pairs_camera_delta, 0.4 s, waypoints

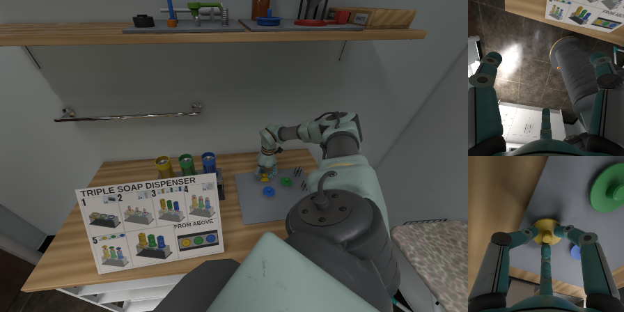R 149 93 888, 0 75 66, 12 66 -74, 31, tips 0 -23 146, 20 12 147, -21 12 147. L -401 112 190, 0 75 66, 65 -50 57, 142, tips 0 82 147, 71 -41 147, -71 -41 147. Base. Head -50 41. Camera 693, 0 -75 -66

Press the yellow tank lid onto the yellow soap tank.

R: position x=+0 y=+0 z=+0 grip=-17 thumb thumb_x=+0 thumb_y=+9 thumb_z=+0 index index_x=-8 index_y=-5 index_z=+0 middle middle_x=+8 middle_y=-5 middle_z=+0 | L: position x=+0 y=+0 z=+0 rotation rx=+0.1 ry=+0.0 rz=+0.0 | base forward=+0 left=+0 turn_left=+0.0 | head pan=+0.1 tilt=+0.0
